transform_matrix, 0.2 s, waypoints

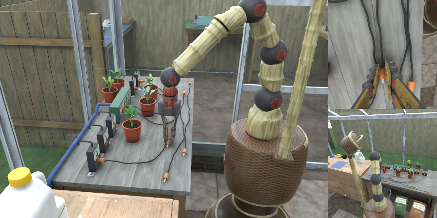R 474 227 28, 0 7 -100, -100 4 0, 13. Base. Camera 343 1242 691, 13 -88 -45, -99 -15 0
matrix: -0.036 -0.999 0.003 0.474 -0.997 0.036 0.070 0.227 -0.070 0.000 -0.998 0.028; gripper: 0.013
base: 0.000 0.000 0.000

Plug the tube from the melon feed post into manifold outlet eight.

matrix: -0.076 -0.996 0.047 0.479 -0.993 0.080 0.083 0.209 -0.086 -0.040 -0.995 0.054; gripper: 0.000
